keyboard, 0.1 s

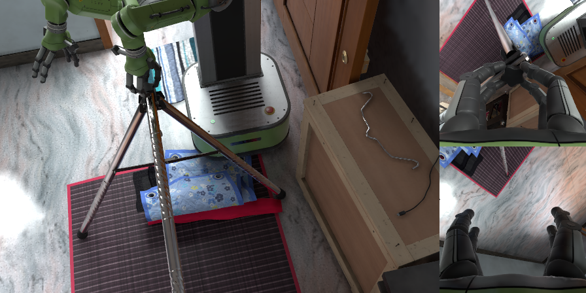R -626 1254 1152, -27 92 -27, -51 -38 -77, 126, tips 18 -74 147, 18 74 147, -18 74 147, -18 -74 147. L -299 1189 1004, 0 100 -3, 49 2 87, 23, tips 19 19 146, 18 -20 146, -18 -22 147, -18 22 147. Camera 2064, -5 84 55, 100 6 0

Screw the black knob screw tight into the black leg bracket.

L> d1 e12 l1 x1 thumb 0 -4 -1 index 0 5 -2 middle 0 5 -2 ring 0 -5 -1
